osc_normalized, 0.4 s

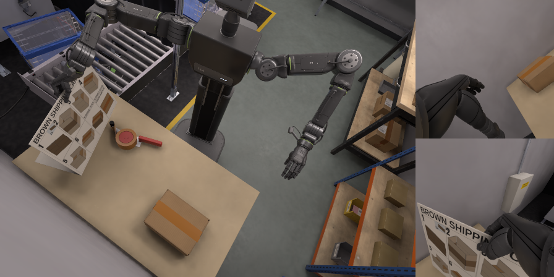R 544 -467 1171, 50 27 -82, 30 -95 -14, 0, tips 13 32 103, 18 42 105, 7 41 104, -10 39 102, -21 37 91. L 383 459 1117, 46 -7 -88, -87 12 -47, 81, tips 13 10 103, 17 -89 104, 3 -89 105, -10 -90 102, -23 -87 86. Base. Camera 894 135 1972, -50 -3 -87, -37 91 18

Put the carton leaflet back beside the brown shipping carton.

[-0.049, 0.519, 0.126, 0.004, -0.004, 0.369, 0.99, 0.000, 0.000, 0.000, 0.000, 0.000, 0.000, 0.000, 0.000, 0.000, 0.000, 0.000, 0.000, 0.000, 0.000, 0.000, 0.000, 0.002, -0.001, 0.000, 0.000, 0.000, -1.00, 0.000, 0.000, 0.000, 0.000, 0.000, 0.000, 0.000, 0.000, 0.000, 0.000, 0.000, 0.000, 0.000, 0.000, 0.000, 0.000, 0.000, 0.000]
